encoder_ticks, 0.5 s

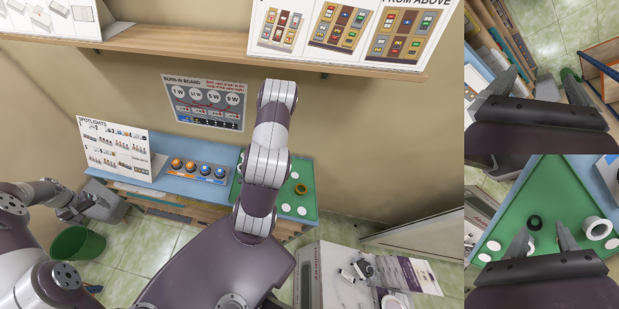R joints 56 22 33 128 -10 -3 46, 192 -378 81, 0 1 -100, 100 -3 0, 55. L joints 5 48 10 80 0 42 -5, 536 228 130, 0 0 -100, 0 100 0, 94. Torso joints 746. Base. Head -42 53. Camera -2 -52 814, 45 -41 -80, -67 -74 0
2681,2303,2424,3504,1939,2012,2569,55,2103,2591,2159,2964,2048,2526,1993,94,746,0,0,2048,1567,2648

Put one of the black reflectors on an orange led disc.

2738,2267,2517,3443,2051,2016,2359,54,2103,2580,2188,2945,2047,2527,1994,94,747,0,0,2048,1569,2648
